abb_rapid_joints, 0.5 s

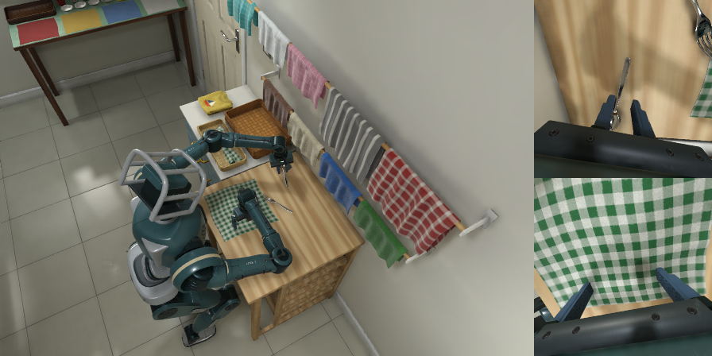R joints 72 13 -85 105 73 -95 1, 354 22 13, 0 1 -100, 100 0 0, 110. L joints 85 23 -86 56 83 -80 -74, 635 177 52, 14 -4 -99, -94 29 -15, 29. Torso joints 297. Base. Camera -7 -730 1510, 31 50 -81, 88 -48 3
T_ROB_R: MoveAbsJ [72.0,12.8,-85.1,105.5,73.4,-95.0,1.0], vmax, fine, tool0;
T_ROB_R: g_MoveTo 110.0;
T_ROB_L: MoveAbsJ [84.8,22.9,-86.5,55.8,82.6,-80.4,-74.2], vmax, fine, tool0;
T_ROB_L: g_MoveTo 28.7;
Set_torso [297.3];
Set_base [0.0,0.0,0.0];

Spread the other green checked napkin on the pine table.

T_ROB_R: MoveAbsJ [71.1,22.2,-84.6,112.1,74.0,-94.7,-1.6], vmax, fine, tool0;
T_ROB_L: MoveAbsJ [84.3,22.2,-86.5,54.6,82.3,-79.9,-74.7], vmax, fine, tool0;
Set_base [-0.2,0.0,0.0];
